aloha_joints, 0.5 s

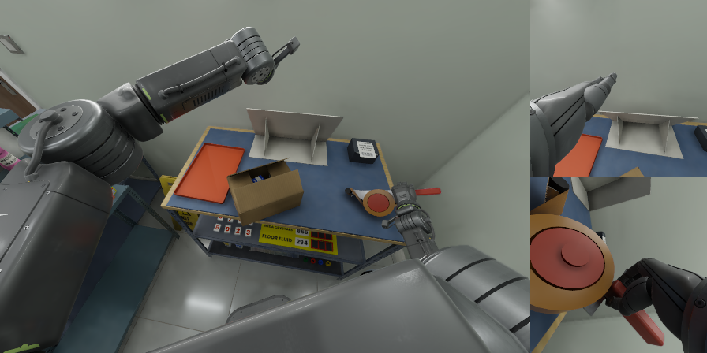R joints -27 26 33 94 -22 -15 16, 349 -637 971, 23 -75 -62, 92 -5 40, 16, tips 16 25 104, 16 53 105, 4 52 104, -10 50 101, -23 49 91. L joints 96 -4 -83 65 54 -55 93, 621 -212 1317, 14 -59 -80, -99 -6 -14, 25, tips 46 -87 62, 22 -120 81, 4 -129 85, -15 -122 82, -34 -104 71. Torso joints 899. Base. Head -16 51. Camera 125 -24 1563, 60 -17 -78, -28 -96 0
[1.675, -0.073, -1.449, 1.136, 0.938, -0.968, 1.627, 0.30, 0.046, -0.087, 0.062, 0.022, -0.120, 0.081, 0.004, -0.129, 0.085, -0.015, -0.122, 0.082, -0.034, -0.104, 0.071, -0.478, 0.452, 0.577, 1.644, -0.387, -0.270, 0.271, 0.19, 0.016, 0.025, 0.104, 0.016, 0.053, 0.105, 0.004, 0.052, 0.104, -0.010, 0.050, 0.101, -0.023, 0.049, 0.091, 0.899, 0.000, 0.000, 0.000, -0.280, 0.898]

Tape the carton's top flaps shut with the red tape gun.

[1.675, -0.074, -1.449, 1.138, 0.935, -0.970, 1.631, 0.31, 0.046, -0.087, 0.062, 0.022, -0.120, 0.081, 0.004, -0.129, 0.085, -0.015, -0.122, 0.082, -0.033, -0.103, 0.072, -0.157, 0.389, 0.860, 1.030, -0.491, 1.091, -0.031, 0.01, 0.016, 0.060, 0.086, 0.017, 0.033, 0.097, 0.003, 0.044, 0.101, -0.010, 0.048, 0.101, -0.023, 0.049, 0.091, 0.899, 0.000, 0.000, 0.000, -0.278, 0.899]
